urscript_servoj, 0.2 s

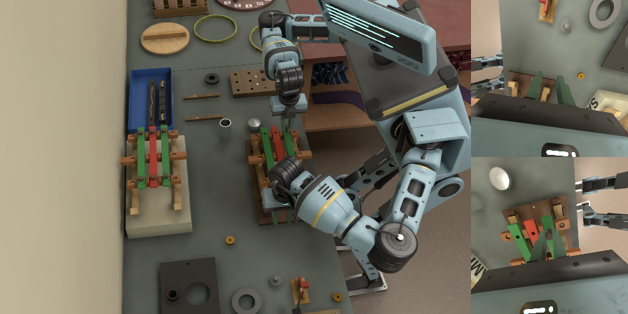R joints 108 27 -82 125 85 -98 6, 367 -73 118, 0 0 -100, -100 0 0, 13. L joints 115 64 -79 115 93 -98 -39, 454 322 167, 0 0 -100, 100 0 0, 28. Torso joints 393. Base. Camera 661 1140 1459, -6 -63 -77, -99 12 -2
servoj([1.8928, 0.4762, -1.4285, 2.1746, 1.4922, -1.7109, 0.1116]) # right
rq_move(224) # right
servoj([2.0134, 1.1176, -1.3834, 2.0024, 1.6166, -1.7154, -0.6866]) # left
rq_move(190) # left
set_torso([0.393])
set_base([0.000, 0.000, 0.0000])

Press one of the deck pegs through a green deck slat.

servoj([1.8744, 0.4781, -1.4437, 2.1724, 1.4645, -1.6997, 0.1061]) # right
rq_move(255) # right
servoj([2.0132, 1.1168, -1.3837, 2.0005, 1.6163, -1.7153, -0.6876]) # left
